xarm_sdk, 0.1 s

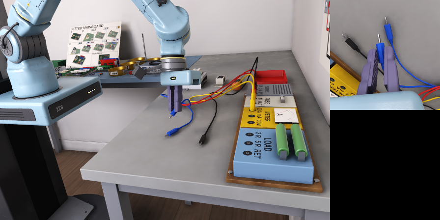R 603 -103 71, 0 -28 -96, -87 47 -13, 11. Base. Camera 814 -680 296, -35 87 -35, 94 33 -12
arm.set_servo_cartesian([602.8, -102.5, 70.6, -172.1, -14.0, -120.5])
arm.set_gripper_position(124)
base.move(0.0, 0.0, 0.0)

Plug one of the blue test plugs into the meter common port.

arm.set_servo_cartesian([623.0, -108.3, 75.9, -171.2, -4.8, -123.7])
arm.set_gripper_position(3)
